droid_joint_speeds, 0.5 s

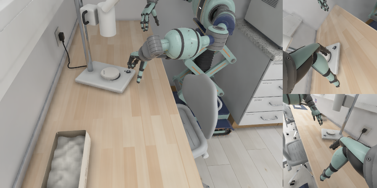R joints 101 19 -84 106 -96 58 -121, 456 128 1011, -22 27 -94, 77 64 1, 96, tips 15 -12 123, 23 102 125, 6 106 126, -10 40 66. L joints 103 64 -97 46 131 -83 -101, 591 553 965, 31 6 -95, -22 97 -2, 96, tips 15 12 123, 24 -105 124, 6 -106 126, -10 -40 66. Torso joints 294. Camera 648 1326 1511, -9 -75 -66, -100 10 2

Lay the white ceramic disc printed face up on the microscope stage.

[0.00, 0.00, 0.00, 0.00, 0.00, 0.00, 0.00, 0.00, 0.000, 0.000, 0.000, 0.000, 0.000, 0.000, 0.000, 0.000, 0.000, 0.000, 0.000, 0.000, -0.01, -0.01, 0.00, -0.02, 0.00, 0.00, -0.01, 0.00, 0.000, 0.000, 0.000, 0.000, 0.000, 0.000, 0.000, 0.000, 0.000, 0.000, 0.000, 0.000, 0.000]
